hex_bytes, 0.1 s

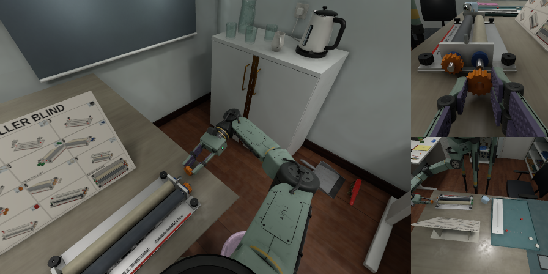R -47 567 423, -65 28 -71, -74 0 67, 28. Base. Head 2 45. Camera 1347, 0 70 71, 100 0 0

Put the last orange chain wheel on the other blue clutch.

81C7FB860800800800FF6800800800800800
